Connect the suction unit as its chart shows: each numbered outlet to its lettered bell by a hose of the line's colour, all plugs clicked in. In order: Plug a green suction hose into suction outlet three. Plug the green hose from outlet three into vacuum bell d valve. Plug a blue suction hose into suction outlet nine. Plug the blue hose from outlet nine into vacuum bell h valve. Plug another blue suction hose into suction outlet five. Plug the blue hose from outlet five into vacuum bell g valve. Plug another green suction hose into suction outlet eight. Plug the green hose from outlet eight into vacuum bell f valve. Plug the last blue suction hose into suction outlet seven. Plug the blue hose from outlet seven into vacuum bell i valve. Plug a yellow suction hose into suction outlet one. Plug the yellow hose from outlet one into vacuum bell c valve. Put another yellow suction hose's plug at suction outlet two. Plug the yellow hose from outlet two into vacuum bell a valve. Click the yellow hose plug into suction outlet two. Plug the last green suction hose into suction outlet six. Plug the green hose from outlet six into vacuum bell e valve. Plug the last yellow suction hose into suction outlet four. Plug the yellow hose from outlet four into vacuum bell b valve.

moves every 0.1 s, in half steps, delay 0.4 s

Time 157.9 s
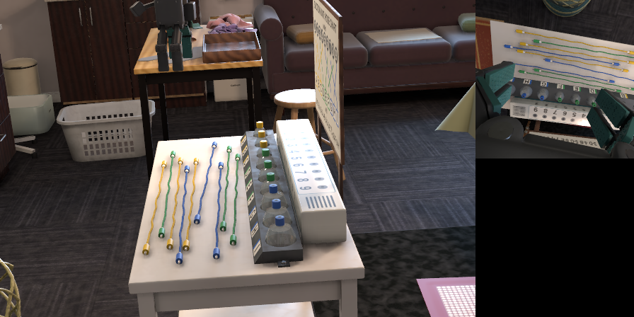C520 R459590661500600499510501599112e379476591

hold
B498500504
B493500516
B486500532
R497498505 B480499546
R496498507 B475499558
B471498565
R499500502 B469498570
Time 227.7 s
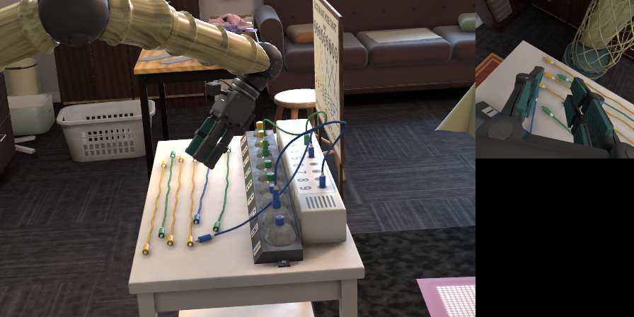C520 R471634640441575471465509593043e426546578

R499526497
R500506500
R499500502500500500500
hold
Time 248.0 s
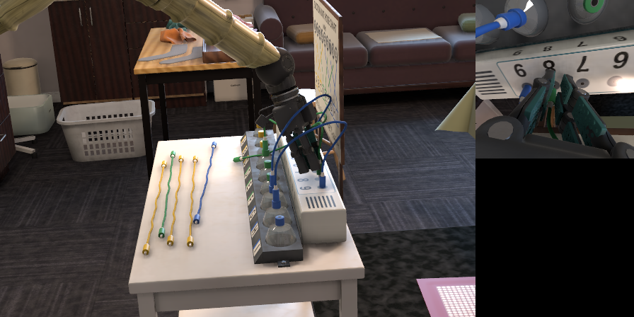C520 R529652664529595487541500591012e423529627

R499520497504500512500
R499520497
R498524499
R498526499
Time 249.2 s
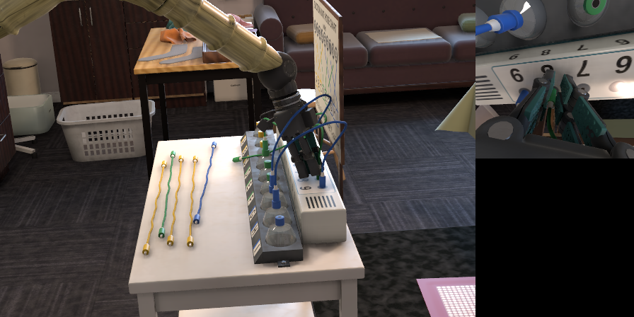C520 R529654664527595488541500591012e424532626

R498498499500500500500
hold
hold
hold
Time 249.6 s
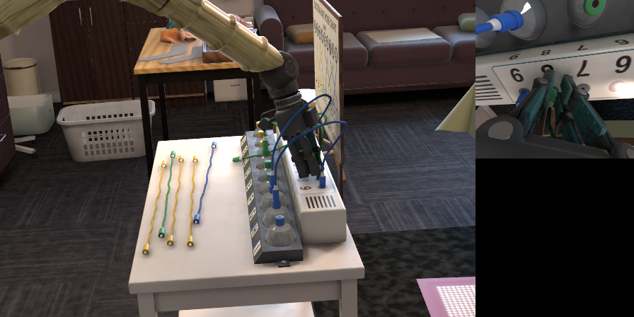C520 R529654664526596488541500591012e425532626

R492482504
R478450512e481460492
R471416514e472442488
R475398512e466436487
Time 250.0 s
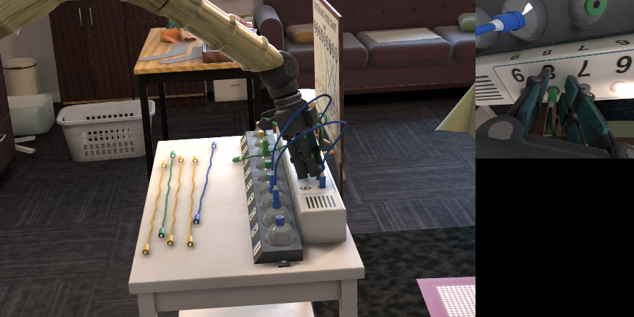C520 R529654664526596488541500591024e425532625

R478392512e464438488
R477394513e463440487
R460404521e458438491
R437420530
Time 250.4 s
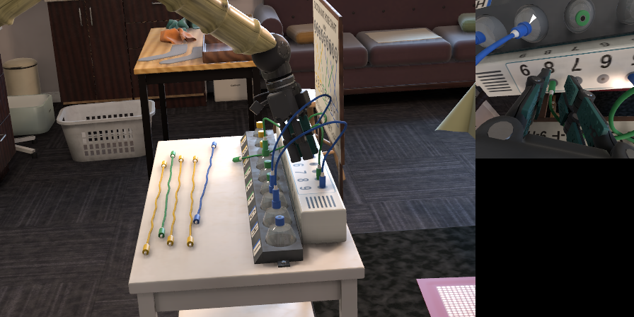C520 R525641666526596488541500591024e421525624

R414444539
R402468545501502503500
R399486550505504511500
R400494553514508519500e479476481
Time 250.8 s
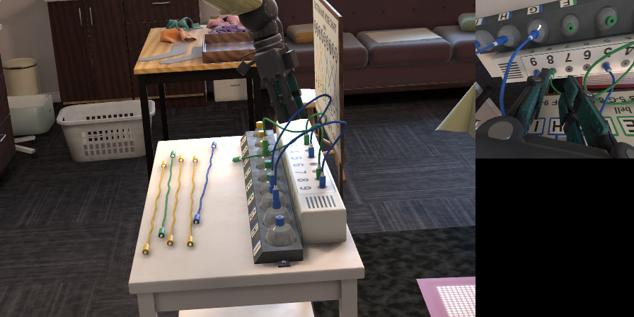C520 R518620670526596488541500591024e412511622

R405496559519512525519e494490469
R410498567520514528500e504500476
R420502581519514529500e513512487
R431504593519512529500e522524500
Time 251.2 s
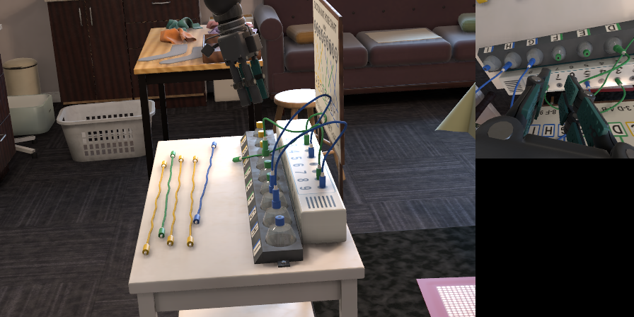C520 R497613680522597490542499591024e401497625

R450512601520512528500e534538511
R471522605520514528500e546554521
R491534607520514528500e558572529
R508546604521512526500
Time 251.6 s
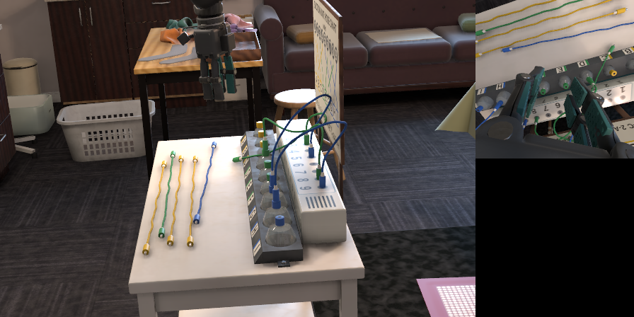C520 R478613695503600503552496586043e400496621

R522558597521512526500
R535566588521514526500
R540572580519514525500
R542580571521514523500
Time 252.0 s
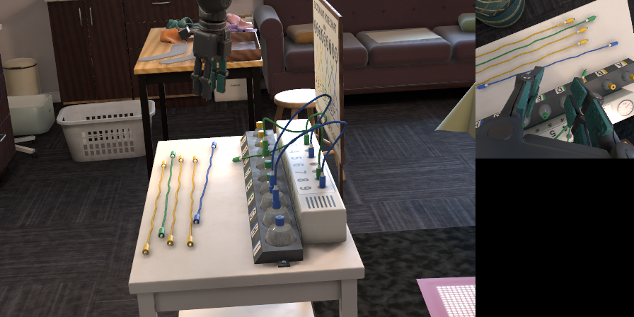C520 R473618718485597517560496580043e409506626

R537590560521514523500
R531598547521514523500e547638517
R523598530517512521500
R513586513514510514500
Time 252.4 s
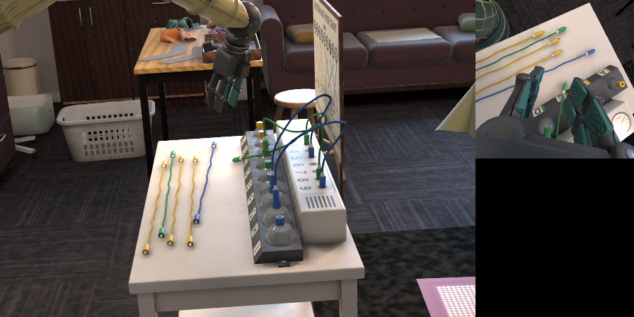C520 R480632736469590532568498573043e422529635

R504558505509506508500
R500526500
hold
hold
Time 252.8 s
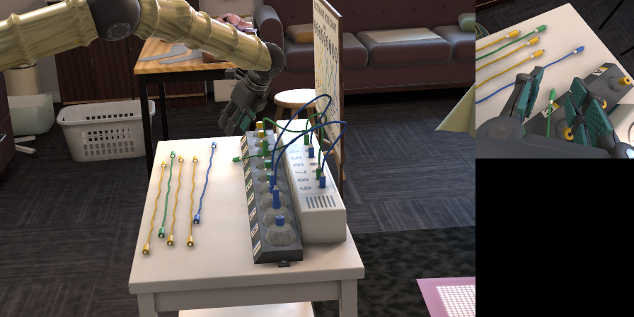C520 R486652745459579545575501567043e431557640

R497530515503500499474
R494558527503498499500
R493564524
R498544511
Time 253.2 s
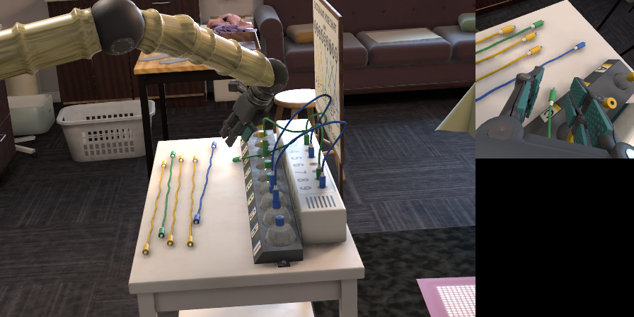C520 R486657745458577548576501565043e433564640

R497524501
R497514498
R495512497
R493510496
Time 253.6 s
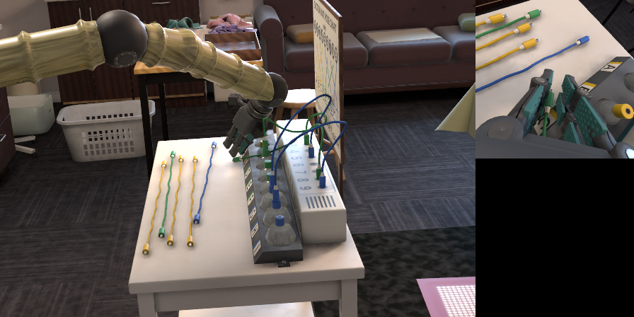C520 R486668749457576548575500566017e433572644

R493508496
R494508494
R495508497
R497510498
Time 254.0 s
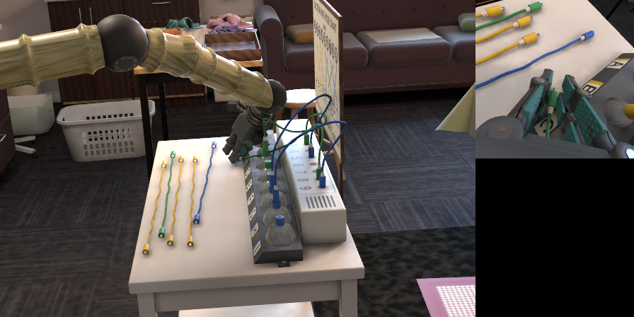C520 R485671749457576549575500566017e433574644

hold
R498510499500500500491
R498510499500500500491
R498510499500500500492
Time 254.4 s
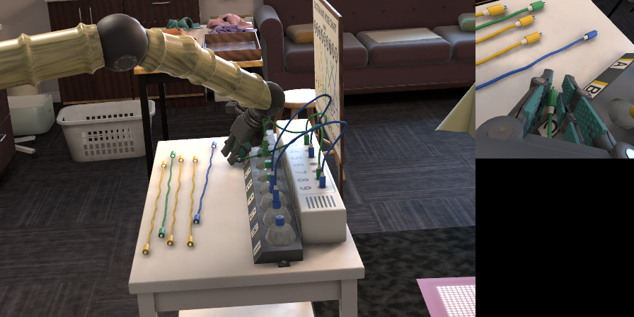C520 R484672748458576549575499566017e433574643

R500510500500500500493
R500510500500500500493
R500510500500500500494
hold
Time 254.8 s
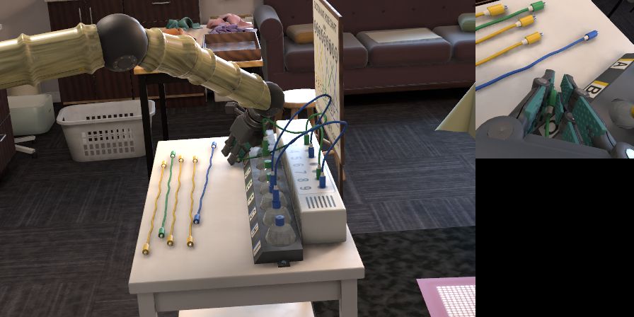C520 R484672748458576549575499566013e433574643

hold
hold
hold
R500476493497496493500
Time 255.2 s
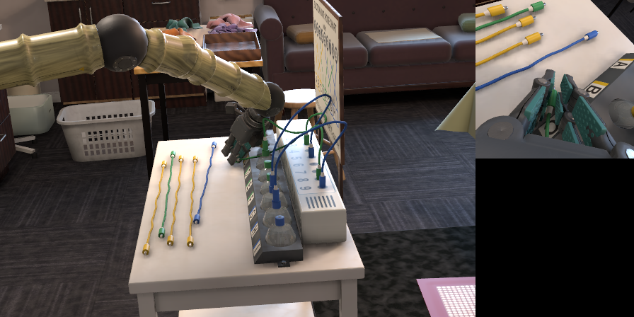C520 R484672748457576549575500566012e433574643

R501442488493492488500e493438488
R499414483487490479500e487408494
R497412479484486473500
R499416476482484469500
R502424468481482471500
R506428458481482471500
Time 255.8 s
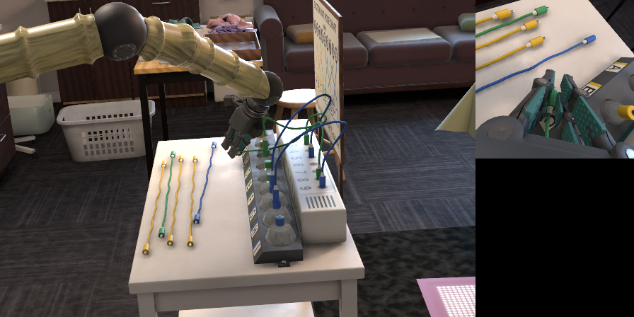C520 R484664746460580545573497569012e433567642

R506434451481484471500
R508444441481484468500e461410491
R509456432481484468500e461416486
R512470424481484471500
